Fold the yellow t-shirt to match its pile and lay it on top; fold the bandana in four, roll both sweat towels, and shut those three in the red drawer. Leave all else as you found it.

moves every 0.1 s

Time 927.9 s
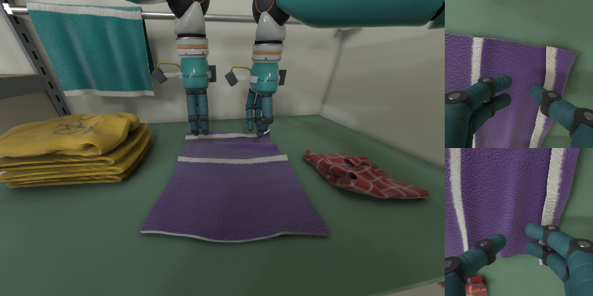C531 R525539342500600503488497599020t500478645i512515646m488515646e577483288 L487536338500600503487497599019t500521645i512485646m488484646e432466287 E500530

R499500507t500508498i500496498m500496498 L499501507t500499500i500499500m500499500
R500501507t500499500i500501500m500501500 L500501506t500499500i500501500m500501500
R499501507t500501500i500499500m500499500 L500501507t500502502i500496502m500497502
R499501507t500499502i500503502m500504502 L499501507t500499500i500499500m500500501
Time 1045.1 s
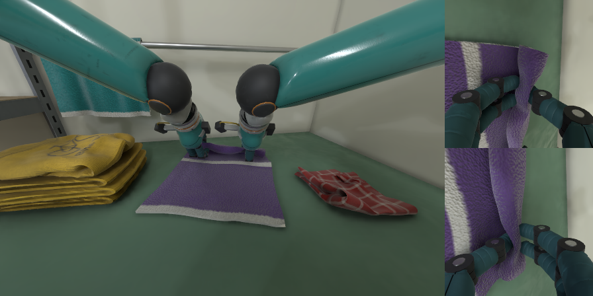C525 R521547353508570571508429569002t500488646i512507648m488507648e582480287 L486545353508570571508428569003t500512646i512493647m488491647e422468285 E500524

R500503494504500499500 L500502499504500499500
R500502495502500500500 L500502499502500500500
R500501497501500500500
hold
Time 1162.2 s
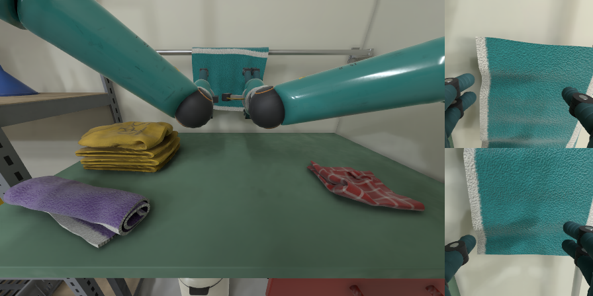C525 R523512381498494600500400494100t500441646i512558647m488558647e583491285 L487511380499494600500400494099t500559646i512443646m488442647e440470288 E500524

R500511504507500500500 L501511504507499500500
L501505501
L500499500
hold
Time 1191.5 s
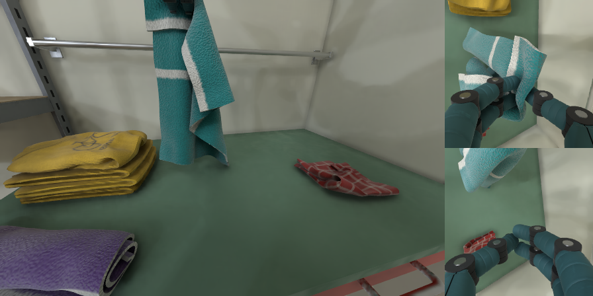C525 R518467322497586551496449586000t500491644i512502645m488501646e590440279 L485473325493586551490449585002t500512644i512493647m488493647e420418265 E500524

hold
hold
hold
R501503501496499505500i500501500m500501500
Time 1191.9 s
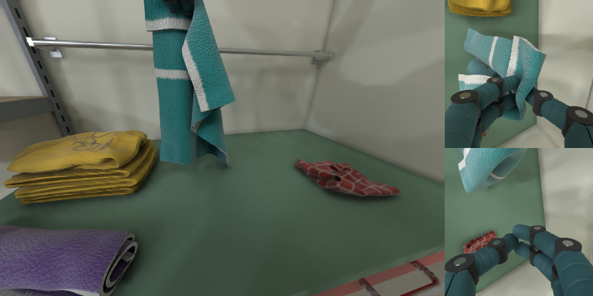C525 R518467322497586551496449586000t500491644i512502645m488501646e590440279 L485473325493586551490449585002t500512644i512493647m488493647e420418265 E500524

R501507503492498510500t500492501i500510502m500510501
R502509504491497512500t500478502i500522503m500521502
R501508504491497513500t500474501i500534501m500531501
R501508503490497513500t500476500i500526500
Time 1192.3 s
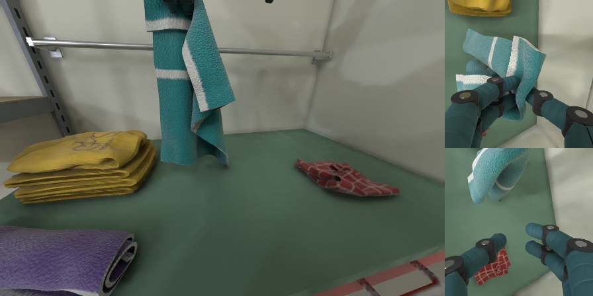C525 R518471323481590539500460592031t500473646i512521648m488520648e595446279 L485473325493586551490449585002t500512644i512493647m488493647e420418265 E500524

R501508502490498512500i500520498m500521499
R500509502491498512500i500510499
R500509503491497512500
R501509502491497512500
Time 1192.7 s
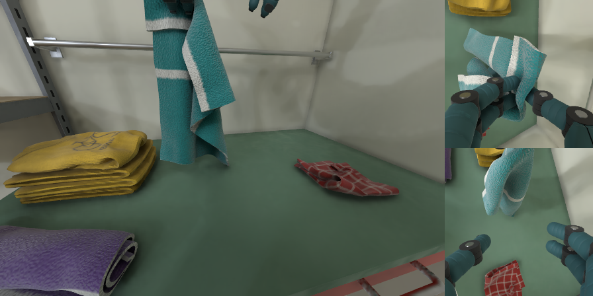C525 R518475324463589525503474596064t500459646i512540647m488540647e600453279 L485473325493586551490449585002t500512644i512493647m488493647e420418265 E500524

R501509502491497512500t500499500
R500509502490497512500
R500508501491498512500
R500505501495499507500
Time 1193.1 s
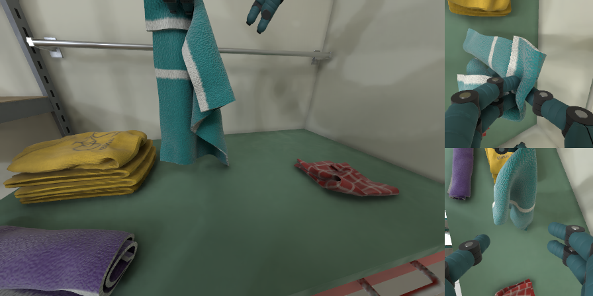C525 R518478324446584511503488599066t500458646i512541647m488541647e604462278 L485473325493586551490449585002t500512644i512493647m488493647e420418265 E500524

hold
hold
R499501499500500500500
R500501500
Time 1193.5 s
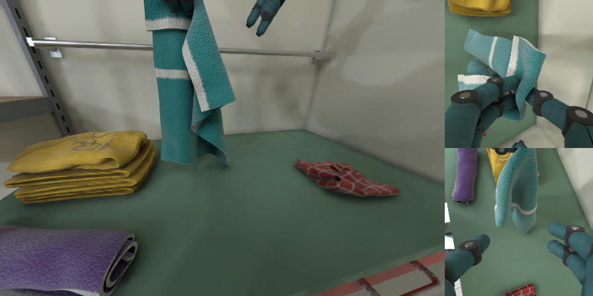C525 R518479325445583510502490599066t500458646i512541647m488541647e604462278 L484473325493586551490449585002t500512644i512493647m488493647e420418265 E500524

hold
hold
hold
hold
hold
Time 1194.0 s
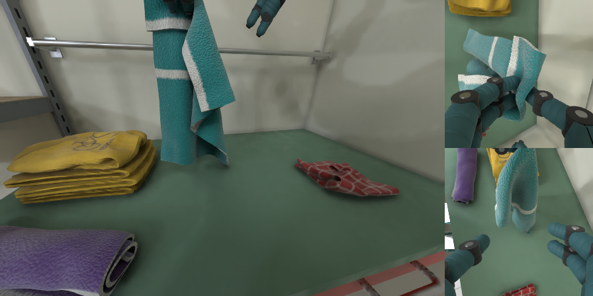C525 R518479325445583510502490599066t500458646i512541647m488541647e604462278 L485473325493586551490449585002t500512644i512493647m488493647e420418265 E500524

hold
hold
R499505500496499505500
R499509500492498511500
R499512501490497513500
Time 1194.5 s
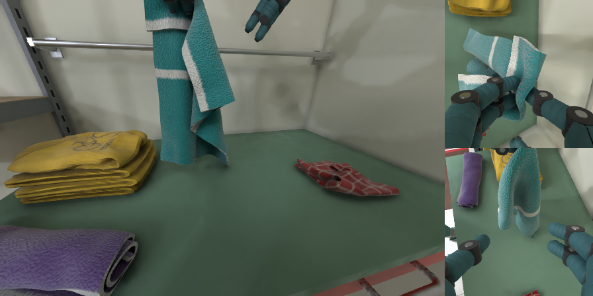C524 R518481325439579504502496600066t500458646i512541647m488541647e605466278 L485473325493586551490449585002t500512644i512493647m488493647e420418265 E500524

R498511500490497512500
R496511500491497512500
R495511499491497512500
R496512499491498512500
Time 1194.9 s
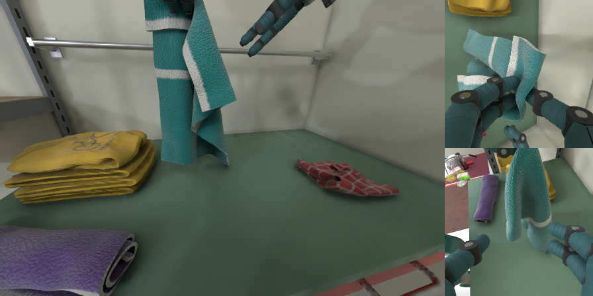C525 R516485324425566491497510599066t500458646i512541647m488541647e605476278 L485473325493586551490449585002t500512644i512493647m488493647e420418265 E500524

R496511499490498513500
R495511499490497513500
R494511499492497511500
R496507499495499507500
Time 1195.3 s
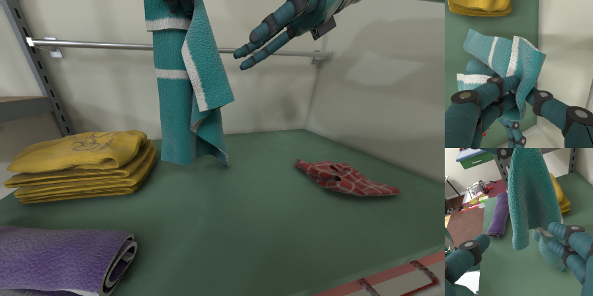C525 R514490323415549480490523597066t500458646i512541647m488541647e603486278 L485473325493586551490449585002t500512644i512493647m488493647e420418265 E500524

hold
hold
hold
hold
hold
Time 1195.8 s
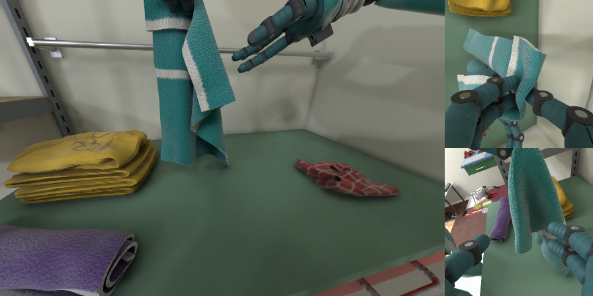C525 R513491323414547479490524596066t500458646i512541647m488541647e603487277 L484473325493586551490449585002t500512644i512493647m488493647e420418265 E500524

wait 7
Rt500503500i500497500m500497500
Rt500505500i500495500m500495500
Rt500505500i500495500m500495500
Rt500505500i500495500m500495500
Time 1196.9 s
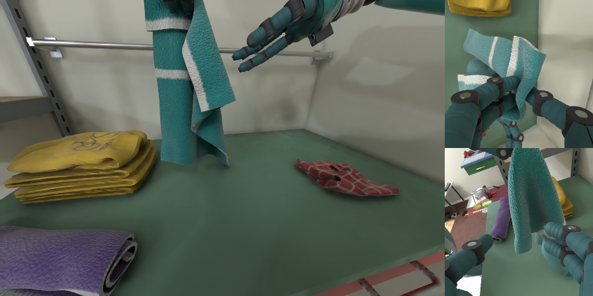C525 R513490323414547479490524597057t500462646i512536647m488536647e603487277 L485473325493586551490449585002t500512644i512493647m488493647e420418265 E500524

Rt500502500i500499500m500499500
Rt500504499i500497499m500497499
Rt500503500i500497500m500497500
Rt500503500m500497500
Rt500501500
R495503499e500498501
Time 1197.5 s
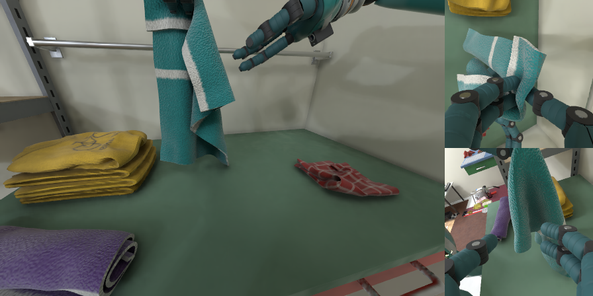C525 R513490323414547479490524597048t500467645i512532647m488532647e603487277 L485473325493586551490449585002t500512644i512493647m488493647e420418265 E500524

R490505498
R488506497
R488507497
R489507498
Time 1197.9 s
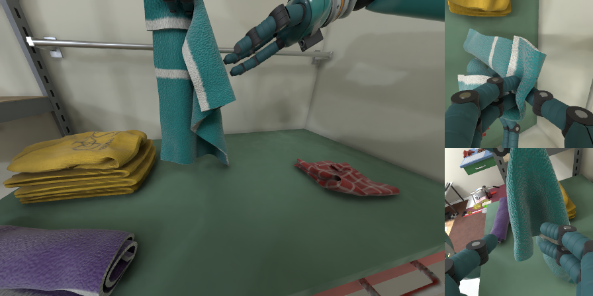C525 R509493322414547479490524597048t500467645i512532647m488532647e602488278 L485473325493586551490449585002t500512644i512493647m488493647e420418265 E500524

R488507498
R488507498
R488507498
R488506498
